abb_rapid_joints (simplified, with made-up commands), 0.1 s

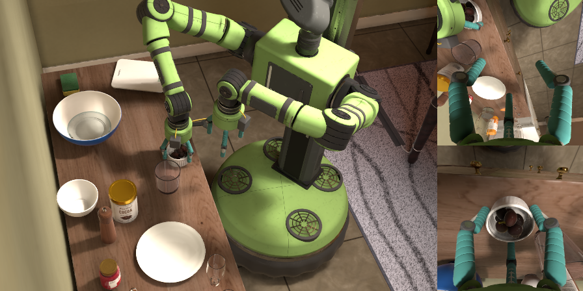R joints -50 139 37 123 105 -55 64, 395 -201 28, -1 0 -100, 0 100 0, 76. L joints 119 11 -91 95 -62 90 -34, 393 -35 215, 1 -3 -100, -89 46 -2, 90. Torso joints 460. Camera 1333 575 1560, -53 -35 -77, -61 79 6
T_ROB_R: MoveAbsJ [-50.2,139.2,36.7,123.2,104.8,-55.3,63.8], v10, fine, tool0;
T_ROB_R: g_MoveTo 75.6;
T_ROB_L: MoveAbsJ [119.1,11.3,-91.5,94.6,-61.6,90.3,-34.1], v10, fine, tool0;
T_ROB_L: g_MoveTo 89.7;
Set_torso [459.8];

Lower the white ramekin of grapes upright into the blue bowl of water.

T_ROB_R: MoveAbsJ [-47.0,137.8,37.6,123.2,108.0,-58.4,61.5], v150, fine, tool0;
T_ROB_R: g_MoveTo 65.7;
T_ROB_L: MoveAbsJ [119.2,11.4,-91.4,94.8,-61.6,90.3,-33.9], v10, fine, tool0;
